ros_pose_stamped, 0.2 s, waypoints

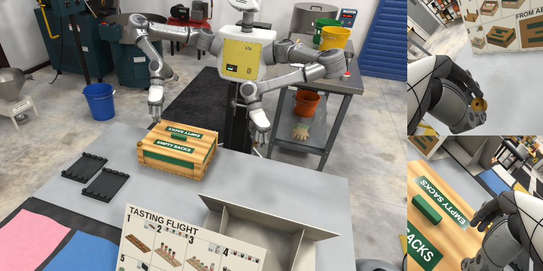R 636 -247 202, 2 1 -100, 96 27 2, 55, tips 13 15 134, 26 86 135, 7 87 135, -11 43 71. L 628 233 188, 1 2 -100, -64 -77 -2, 19, tips 16 -34 134, 26 -69 135, 6 -67 135, -11 -47 60. Base. Camera 1583 355 918, -75 -29 -60, -38 93 2
right_pose: {position: {x: 0.6360, y: -0.2471, z: 0.2023}, orientation: {x: 0.602, y: 0.798, z: 0.008, w: 0.006}}
right_gripper: {position: 0.0551}
right_thumb: {thumb_x: 0.0128, thumb_y: 0.0152, thumb_z: 0.1338}
right_index: {index_x: 0.0256, index_y: 0.0862, index_z: 0.1351}
right_middle: {middle_x: 0.0071, middle_y: 0.0868, middle_z: 0.1352}
right_ring: {ring_x: -0.0106, ring_y: 0.0431, ring_z: 0.0710}
left_pose: {position: {x: 0.6275, y: 0.2326, z: 0.1882}, orientation: {x: -0.940, y: 0.340, z: -0.001, w: 0.011}}
left_gripper: {position: 0.0185}
left_thumb: {thumb_x: 0.0158, thumb_y: -0.0337, thumb_z: 0.1335}
left_index: {index_x: 0.0255, index_y: -0.0694, index_z: 0.1350}
left_middle: {middle_x: 0.0063, middle_y: -0.0673, middle_z: 0.1347}
left_ring: {ring_x: -0.0106, ring_y: -0.0469, ring_z: 0.0601}
base: {forward: 0.0000, left: 0.0000, turn_left: 0.000}

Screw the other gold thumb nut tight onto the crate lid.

right_pose: {position: {x: 0.6462, y: -0.2380, z: 0.2002}, orientation: {x: 0.602, y: 0.798, z: 0.001, w: 0.005}}
right_gripper: {position: 0.0555}
right_thumb: {thumb_x: 0.0124, thumb_y: 0.0151, thumb_z: 0.1337}
right_index: {index_x: 0.0256, index_y: 0.0864, index_z: 0.1351}
right_middle: {middle_x: 0.0073, middle_y: 0.0874, middle_z: 0.1349}
left_pose: {position: {x: 0.6380, y: 0.2415, z: 0.1818}, orientation: {x: -0.940, y: 0.341, z: 0.000, w: 0.005}}
left_gripper: {position: 0.0034}
left_thumb: {thumb_x: 0.0138, thumb_y: -0.0498, thumb_z: 0.1285}
left_index: {index_x: 0.0244, index_y: -0.0597, index_z: 0.1322}
left_middle: {middle_x: 0.0060, middle_y: -0.0602, middle_z: 0.1314}
left_ring: {ring_x: -0.0106, ring_y: -0.0463, ring_z: 0.0602}
base: {forward: -0.0126, left: -0.0533, turn_left: 0.007}
